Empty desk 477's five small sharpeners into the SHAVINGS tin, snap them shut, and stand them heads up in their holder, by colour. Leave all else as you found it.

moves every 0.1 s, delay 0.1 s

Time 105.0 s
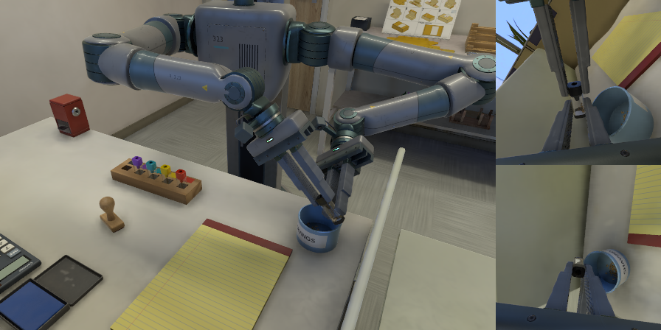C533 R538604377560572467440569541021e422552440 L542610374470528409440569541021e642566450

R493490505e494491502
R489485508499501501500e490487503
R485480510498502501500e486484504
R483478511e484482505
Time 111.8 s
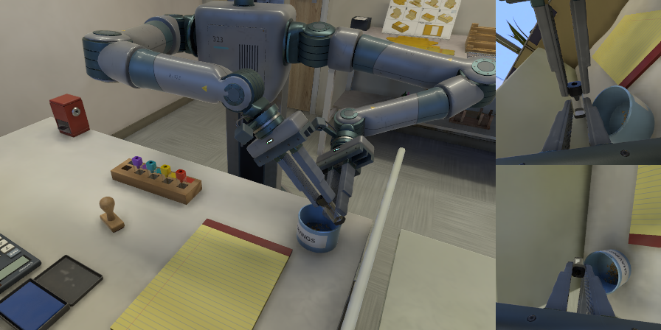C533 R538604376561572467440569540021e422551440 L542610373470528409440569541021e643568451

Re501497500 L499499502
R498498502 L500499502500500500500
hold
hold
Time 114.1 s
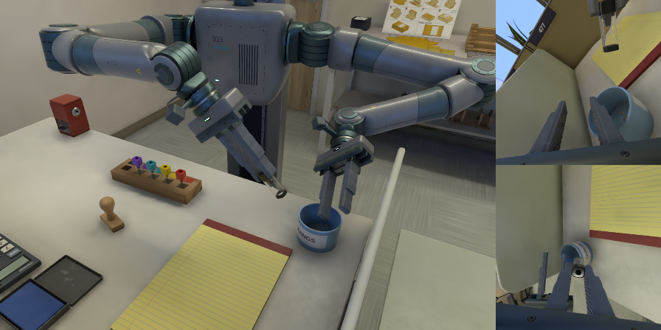C533 R507595388562576481438563547021e395548448 L542609373469527409440569541042e643568451

R434484542508495505500e453488529 L491460489
R434485542507495507500 L491462492501500501500
R433487542507495508500 L492470496503499502518
R433489542506495509500 L494481500
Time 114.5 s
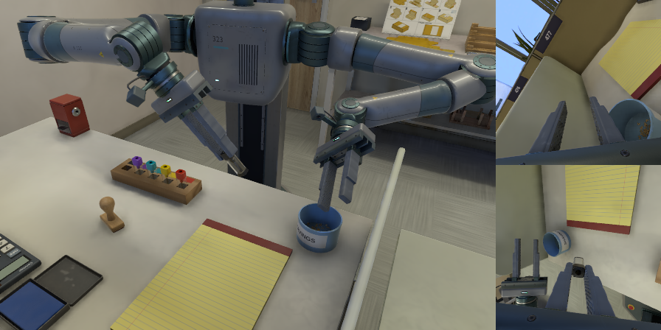C533 R485590401559580491432555549021e376544460 L540598370469526409442571540043e642565449

R432492543506495510500 L497490501502499502500
R432495542505496511500e463489535
R431499541504496512500e465489536
R430504541504496513500e467489537 Le497497498
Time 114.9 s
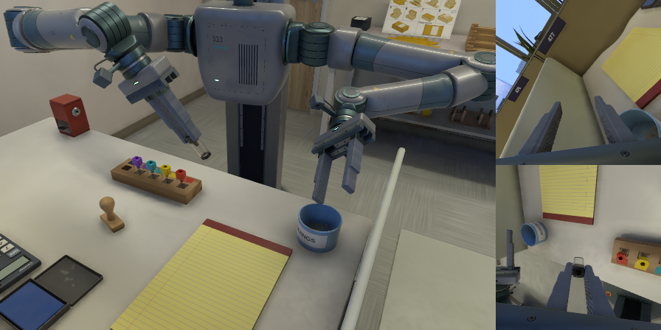C533 R465588414551586498425545549021e364541471 L539595370469528409440569541060e641564449

R430509540503496514500
R429514539503496515500
R430520537502497516500
R431526535502497517500
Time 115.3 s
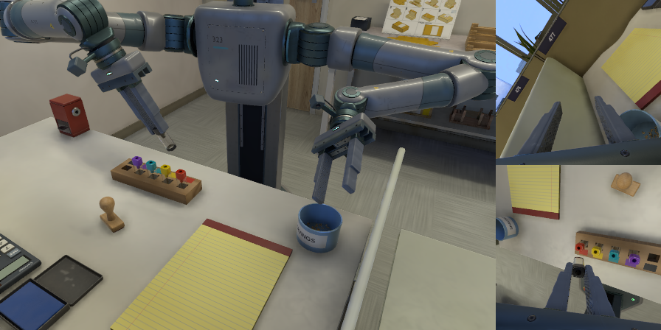C533 R444591425538592502418533547021e355539482 L539595370469527409440569541060e641563449

R434532533501497518500e478501531
R439537530501498518500
R446539526500498517500
R461537519500499513500
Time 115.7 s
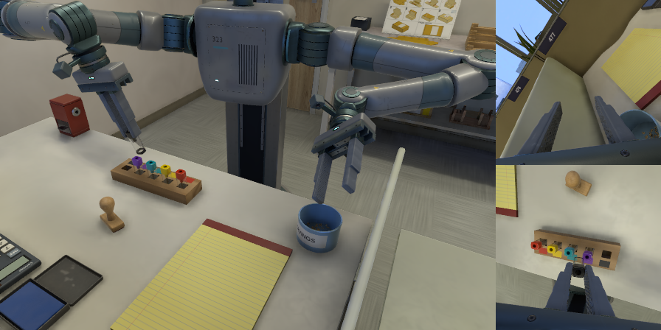C533 R425600435521598504412517545021e348540492 L539595370469527409440569541060e641563449

R476533512
R489525506
hold
hold
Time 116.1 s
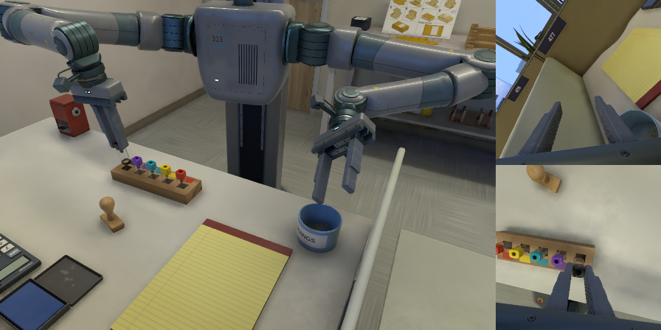C533 R417610439512599504411509544021e346543494 L539595370469528409440569541060e641563449

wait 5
R500499500
hold
hold
hold
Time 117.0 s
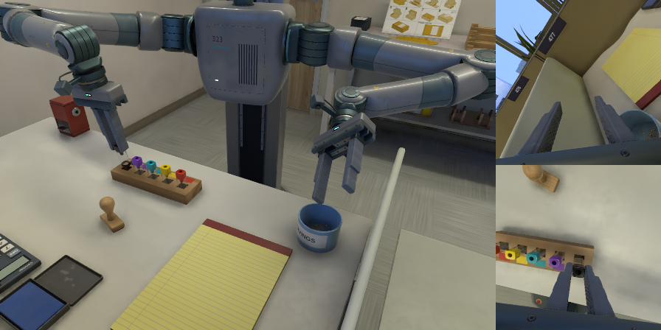C533 R417611439512599504411509544021e346543494 L539595370469527409440569541060e641563449

R501502501499500501500
R501503501498500501500
R502504502
R501503501499500501500
R499502501
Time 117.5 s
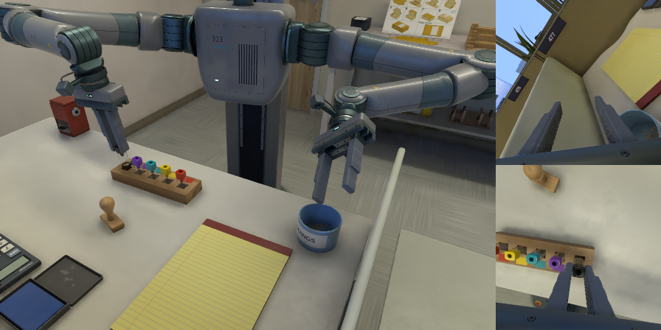C533 R417612439511599503411509544021e346544494 L539595370469527409440569541060e641563449

hold
R497501500
R497500500
hold
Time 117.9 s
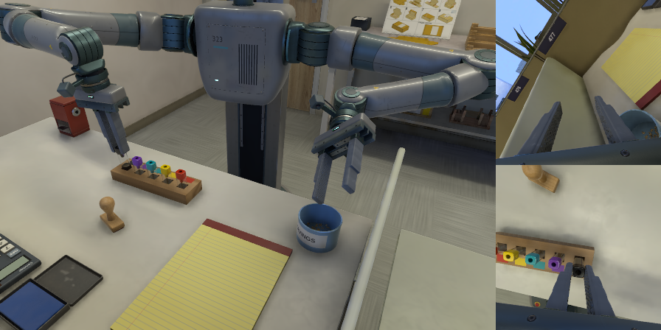C533 R417612438511599503411508544021e346544494 L539595370469527409440569541060e641563449

R499501501499500501500
R501502502499500503500
R502504502498500505500
R502504502
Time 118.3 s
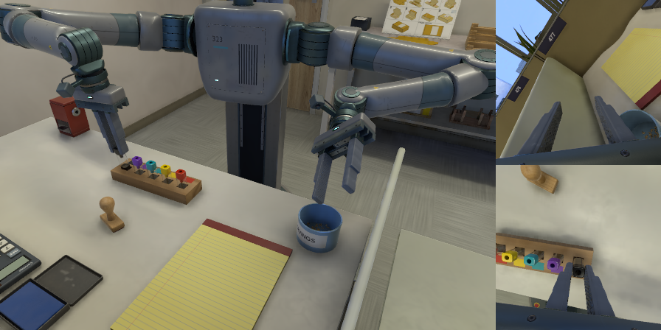C533 R416612438509600502411508544021e347544493 L539595370469527409440569541060e641563449

hold
L499499501
hold
hold
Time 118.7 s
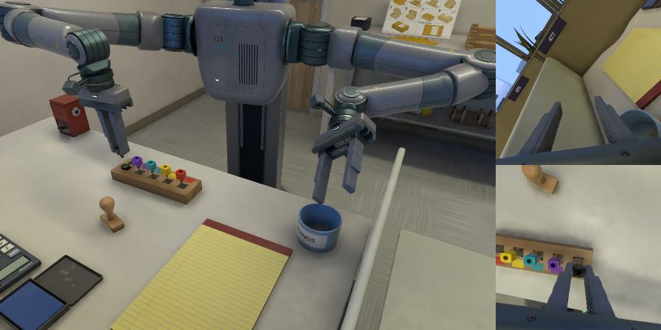C533 R417613438506600501410505544021e347543492 L539595370469527409440569541060e641563448

R500500501501500499500
R500496501501500497500
R500493501501500496500
R501491502501500495500
hold
